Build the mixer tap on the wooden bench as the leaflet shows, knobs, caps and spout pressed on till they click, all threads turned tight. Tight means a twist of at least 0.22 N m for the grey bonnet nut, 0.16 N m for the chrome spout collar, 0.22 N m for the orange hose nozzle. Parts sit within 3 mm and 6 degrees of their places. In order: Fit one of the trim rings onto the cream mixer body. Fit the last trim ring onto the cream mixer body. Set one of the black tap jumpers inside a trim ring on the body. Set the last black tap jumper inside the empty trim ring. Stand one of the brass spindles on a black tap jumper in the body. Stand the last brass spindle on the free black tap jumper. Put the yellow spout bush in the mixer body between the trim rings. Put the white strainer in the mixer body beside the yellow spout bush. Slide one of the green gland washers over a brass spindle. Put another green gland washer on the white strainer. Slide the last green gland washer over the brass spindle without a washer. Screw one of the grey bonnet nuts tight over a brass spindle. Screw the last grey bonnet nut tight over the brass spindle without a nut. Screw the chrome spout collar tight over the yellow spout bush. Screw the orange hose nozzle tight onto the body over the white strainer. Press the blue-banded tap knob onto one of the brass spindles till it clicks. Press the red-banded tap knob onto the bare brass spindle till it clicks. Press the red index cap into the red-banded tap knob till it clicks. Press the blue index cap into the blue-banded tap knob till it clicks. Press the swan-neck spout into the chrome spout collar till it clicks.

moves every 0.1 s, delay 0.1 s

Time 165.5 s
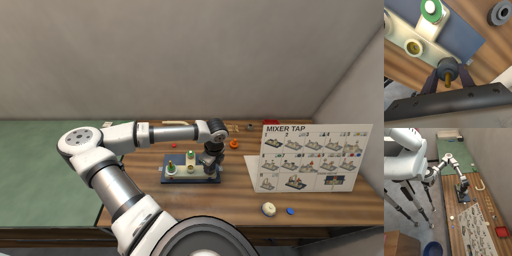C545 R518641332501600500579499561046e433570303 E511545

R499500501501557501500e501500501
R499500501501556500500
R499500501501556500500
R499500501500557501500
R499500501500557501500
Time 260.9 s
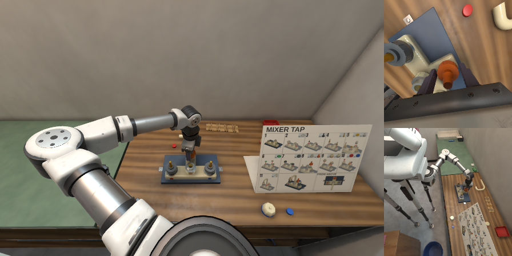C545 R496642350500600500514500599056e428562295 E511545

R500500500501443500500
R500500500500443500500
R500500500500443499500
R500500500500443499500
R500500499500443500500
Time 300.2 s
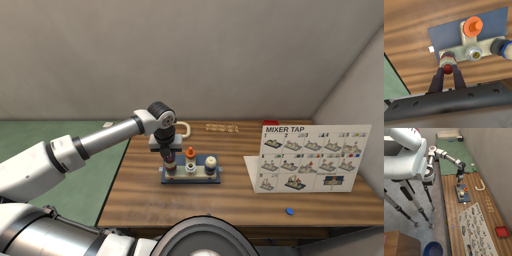C544 R475624331500600501600500502022e415559264 E511545

R500515500
hold
hold
hold
R500509500
R500505500
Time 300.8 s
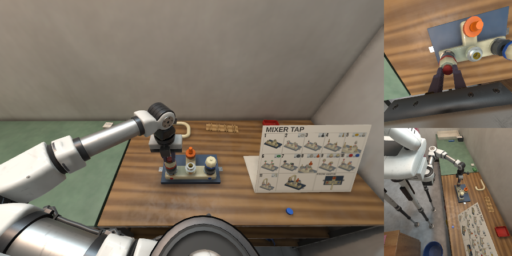C544 R475625331500600502600500502022e415559264 E511545

R500501500
R500498500
R500497500
hold
hold
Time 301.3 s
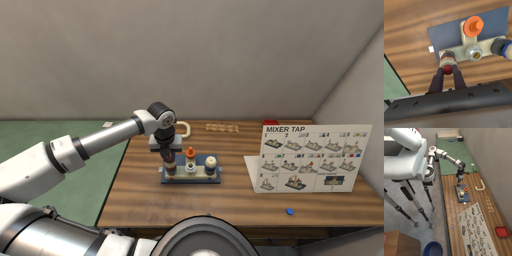C545 R475624330501600501600499502022e415559263 E511545

R500497500500500500511
hold
hold
hold
hold
hold
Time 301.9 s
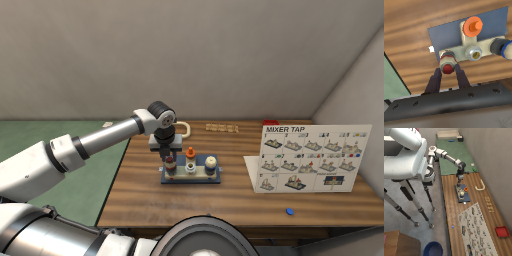C545 R475624331500600501600500502033e415558263 E511545

hold
hold
R500492500
R503484499500500500505
R519484494
R536489489
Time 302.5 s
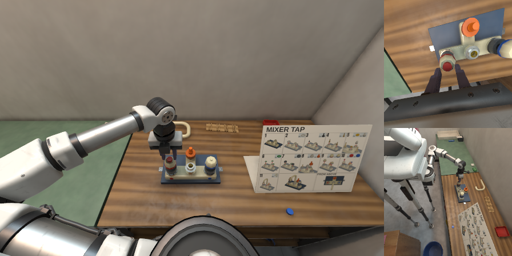C545 R478619330501600501600499502033e416556264 E511545

R548496486
R552502484
R553506483
R553509483
R553511483
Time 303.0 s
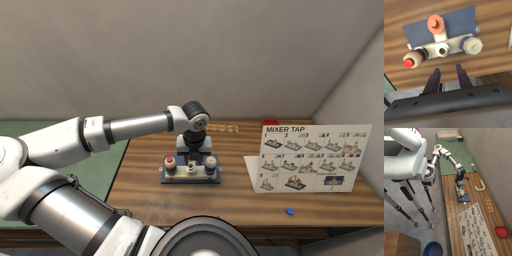C545 R505620322500600501600500502038e424551284 E511545

R552512484
R551514484
R551515484
R551516484
R551517485
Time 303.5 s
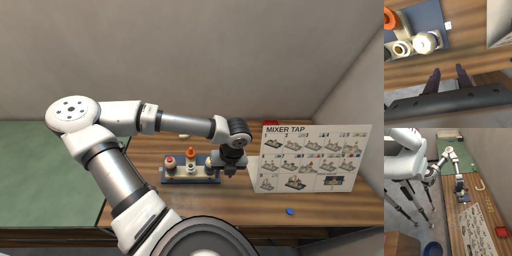C545 R533627313500600500600500502038e445550310 E511545

R551518484
R551518484
R550518485501500500500
R550519485
R551519484
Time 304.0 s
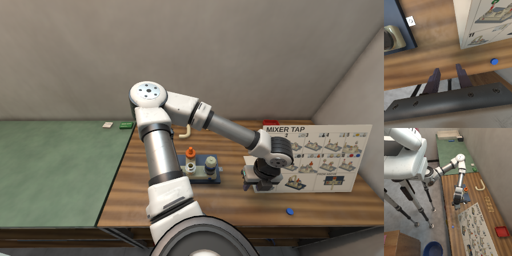C545 R560637305500600501600500502038e477554329 E511545

R551518484
R551518484
R550518485
R549518485
R546518486
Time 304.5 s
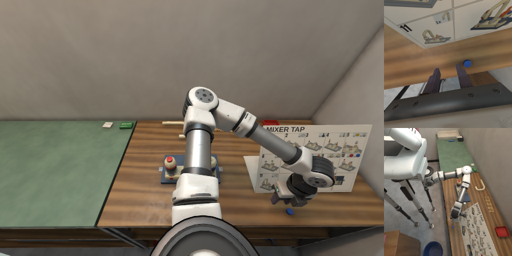C545 R585646298500600500600500502038e504561334 E511545

R530519490
R514517496
R504510500
R501503500500500499500
hold
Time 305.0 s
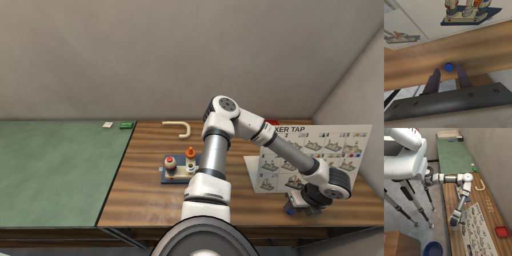C545 R596654294500600500600500502038e520568333 E511545

hold
R500504498
R501509497
R501511497
R500510499
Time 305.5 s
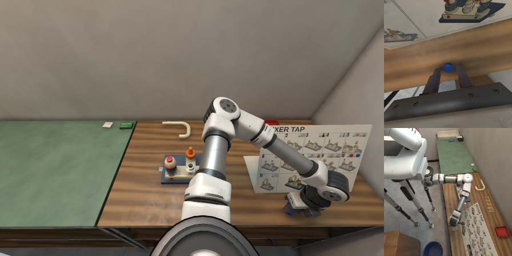C545 R596657293500600500600500502038e521569333 E511545

R500506500
hold
R500501500
R500500500500500500462
R500500500
hold
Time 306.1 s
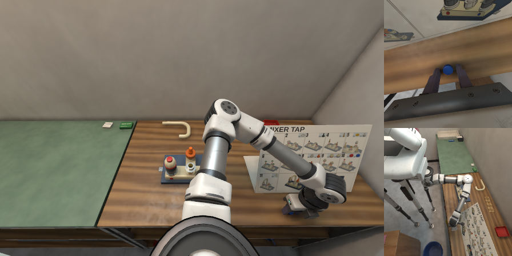C545 R596659293500600500600500502038e521570333 E511545

hold
hold
hold
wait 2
R500492500
R497483502
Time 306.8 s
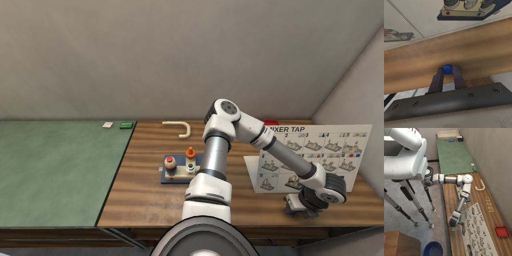C545 R596658293500600500600500502022e521570333 E511545

R485475508
R471471514
R462471519
R457473521
R456474521
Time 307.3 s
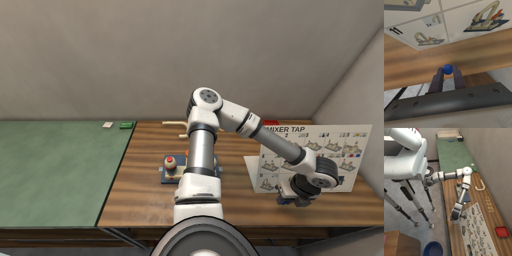C545 R581643301501600501600499502022e501559334 E511545

R456474521
R456474522
R456475522
R456476522
R456477521
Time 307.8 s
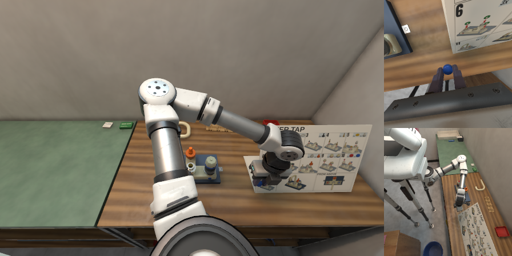C545 R557629312501600501600499502022e470550326 E511545

R455478522
R454480523
R453482523
R453485523
R453489524499500501500
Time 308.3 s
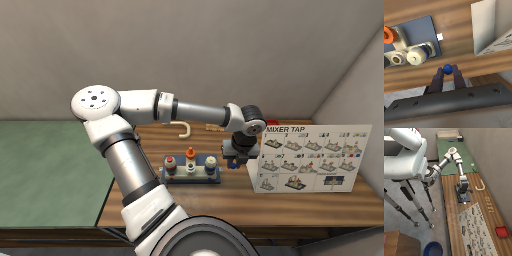C545 R532619324501600501600499502022e444548309 E511545

R456494522
R468501516
R481506510
R492505505
hold
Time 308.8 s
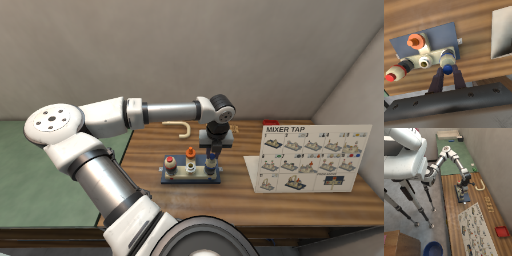C545 R517619331500600500600500501022e434551299 E511545

hold
hold
R501505499
R502509499
R502512500
R501512500
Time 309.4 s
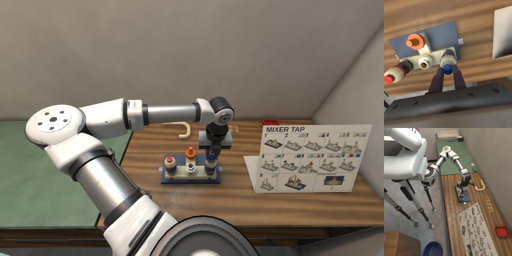C545 R518621331500600500600500502022e434553300 E511545

R500512500
R500510500
R500511500
R500514500
R500515500
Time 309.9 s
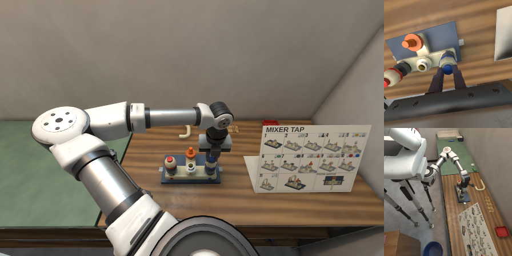C544 R518625332500600501600500502023e434554301 E511545

hold
hold
R500509500
R500505500499500500500
R500501500
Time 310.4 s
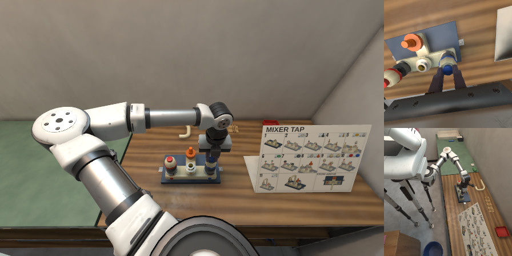C544 R518625332500600501600500502023e434554301 E511545

R500498500
R500497500
hold
hold
R500497500500500500510
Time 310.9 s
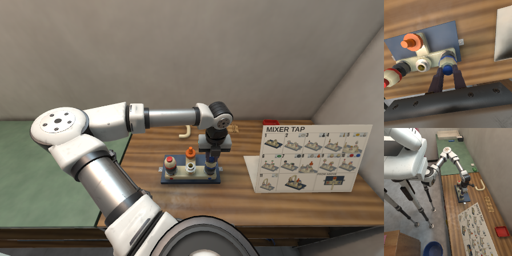C545 R518625331501600500600499502022e434554300 E511545

hold
hold
hold
hold
hold
R500493499
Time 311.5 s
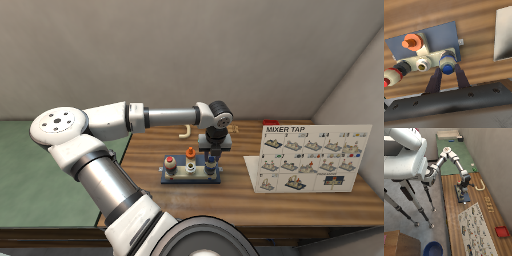C545 R518624331501600500600499502032e434553300 E511545

R499485502501499500540
R493484516503493500540
R485488530505485501540
R479496542506480501540
R477504547507479501532
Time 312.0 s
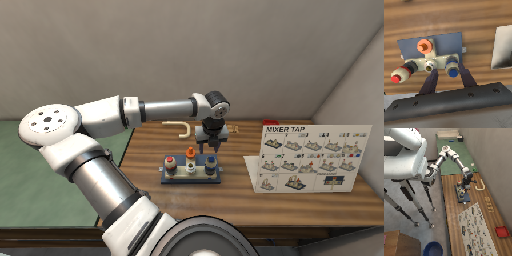C545 R512618342499600506598499520064e433550298 E511545

R476509548507479502500
R477511546507478503500
R477513544508476504500
R477514543508475505500
R476515544508474506500
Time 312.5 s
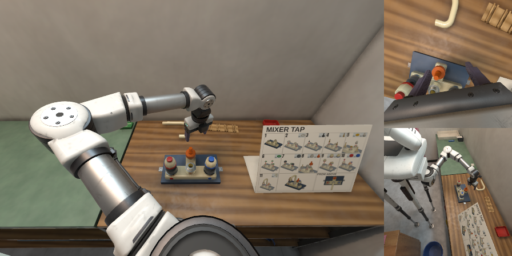C545 R499624366489598516581500559082e437551302 E511545

R476517545508474506500
R475519545507474506500
R475519545506475507500
R475519545505475508500
R476520544505476508500
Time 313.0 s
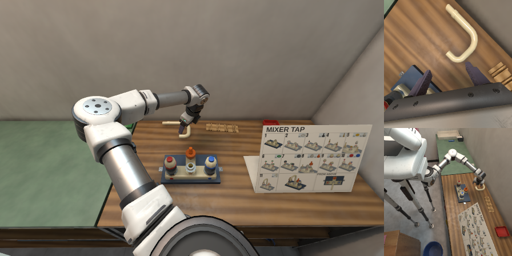C545 R486633390469594516545500589082e448556314 E511545

R476520544504476508500
R476520543503476508500
R478519541502477508500
R480518537502479507500
R487518525502486505500
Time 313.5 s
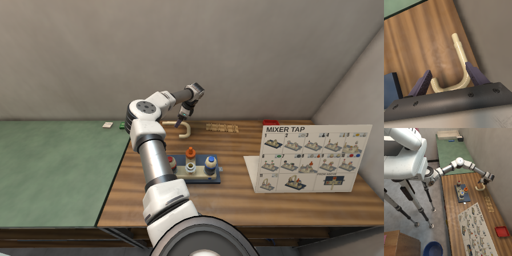C545 R473644411453588502504500600082e469570329 E511545

R494518512501494503500
R498512504
hold
hold
hold
R501506500
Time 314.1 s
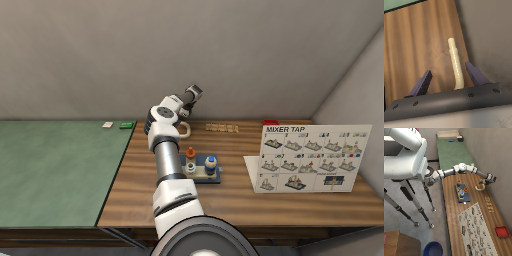C545 R471649414450587500498499600082e474575331 E511545

R501512499
R500517499
R500518500
R500516500
R500512500
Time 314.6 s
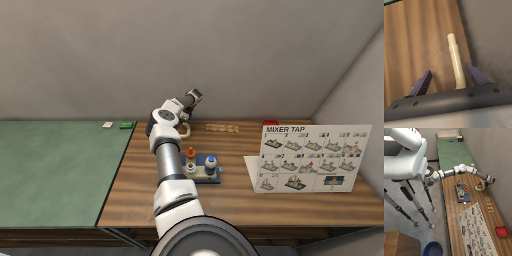C545 R471656414450587500498499600082e475579332 E511545

R500506500500500499500
hold
hold
R500500500500500500460
R500500500500500500460
R500500500500500500460
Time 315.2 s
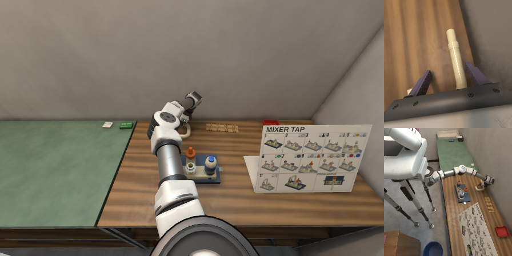C545 R471658414451587500498499600082e476580332 E511545

hold
R500500500500500500460
R500500500500500500460
R500500500500500500460
R500500500500500500460
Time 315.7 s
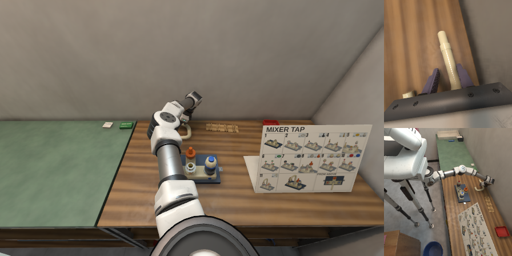C545 R471658414451587500498499600030e476580332 E511545

R500500500500500500470
hold
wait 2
R500491499
R501482497500500499500
R505474484500500491500
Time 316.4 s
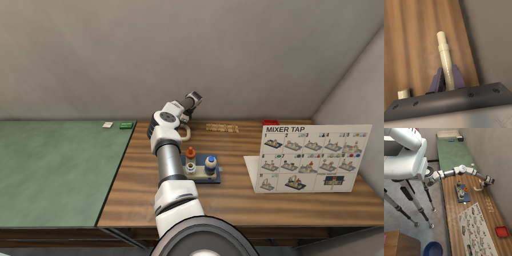C545 R471656414451587500498499600021e474577331 E511545

R509470469499500483500
R511467458499500478500
R514468454499500475500
R516468453499500474500
R516468452499500474500e448497455
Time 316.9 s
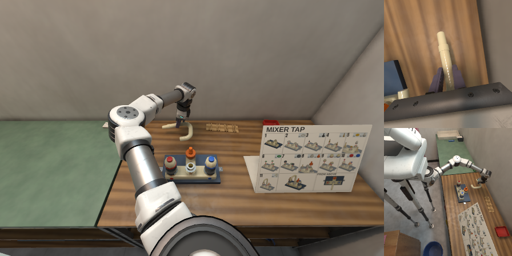C545 R477640396483598501499499600021e445565314 E511545

R516468452499499474500
R516468452499499473500
R516467452500500472500
R516468452500500471500
R516471452499500470500
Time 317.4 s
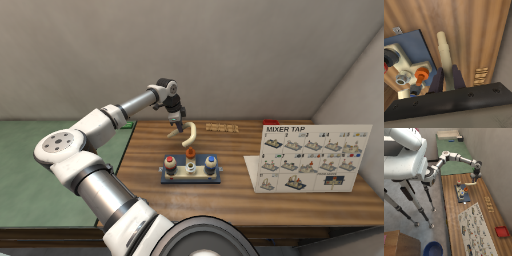C545 R486622371529596502498498600021e423570289 E511545

R517473453499500469500
R516476452500500471500
R515480449500500473500
R515486447500501474500
R514491449500501474500
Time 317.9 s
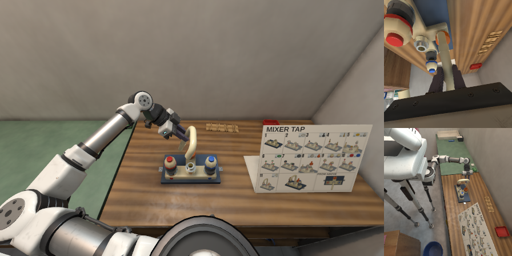C545 R494610345572569503497499600021e414592261 E511545

R511499462500500480500
R507504478500500487500
R503505491
hold
R500500500
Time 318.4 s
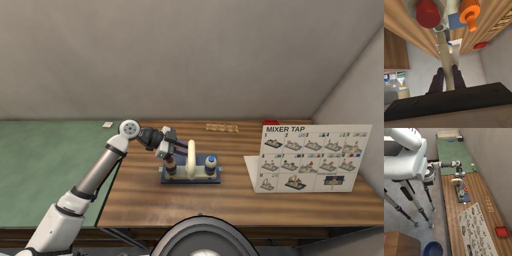C545 R498610331587549503497499600021e416606248 E511545

hold
R500500500
R499504500500500499500
R498509500
R498512501
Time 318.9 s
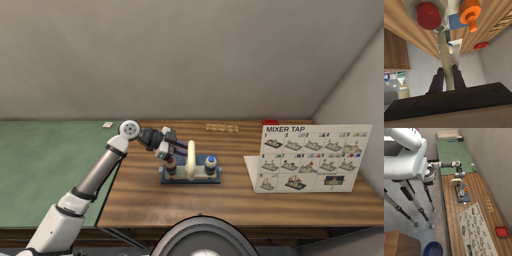C545 R498611331587549503497499600021e417607248 E511545

R499513501
R499515500
R500517500
R501516500
R501513500
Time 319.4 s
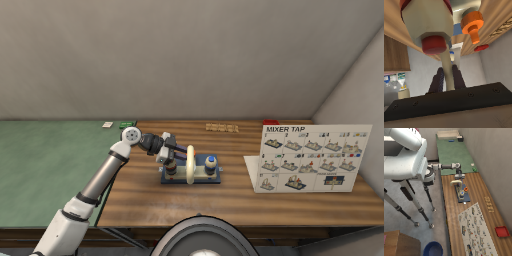C545 R497619331587549503497499600021e418611246 E511545

R502511500
R503510500
R503511500
hold
hold
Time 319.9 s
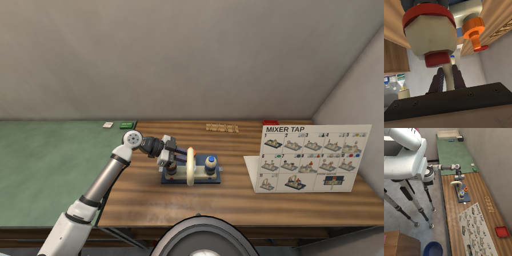C544 R497621332588548504496498600021e419613246 E511545

R503507500
R502504500
R501502499
R500499499
hold
hold
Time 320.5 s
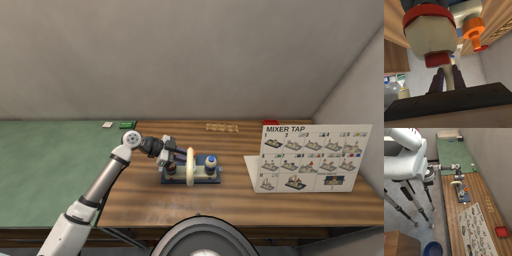C545 R497621331588548504496498600021e419612245 E511545

R500493499
R500488499
R500480499
R499482500
R499484500
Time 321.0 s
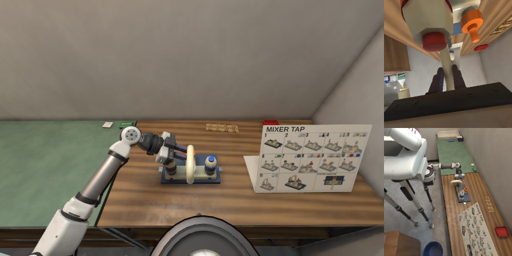C545 R497615331587549504497498600021e418610247 E511545

R500487500
R500492499
R500497500
hold
hold
R500505501
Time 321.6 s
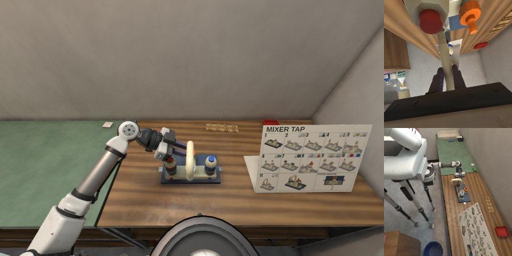C545 R497611331587549503497499600021e417607248 E511545

R501509501
R501512501
R500514500
R500516500
R500516500
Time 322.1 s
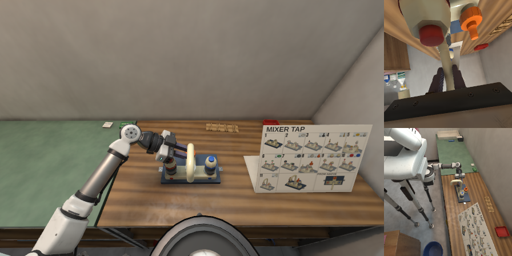C545 R497617331587549503497499600021e418610247 E511545

R501515500
R501512500
R502510500e501502498
R504513500e501502499
R504513501e500502499
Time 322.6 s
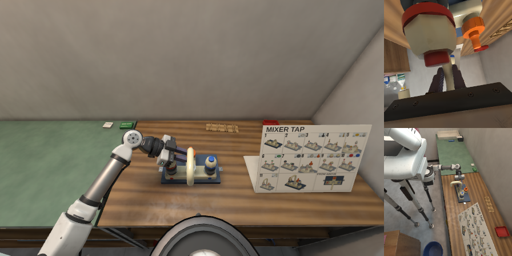C544 R497621332588548504496498600021e419613246 E511545

hold
hold
hold
R503509501
R502506500
R500502500
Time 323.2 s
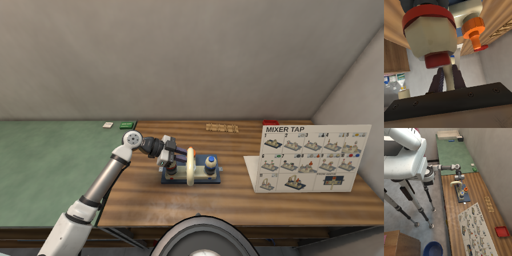C544 R497621332588547504496498600021e419613246 E511545

R499500500
R499499500
hold
hold
R499494500
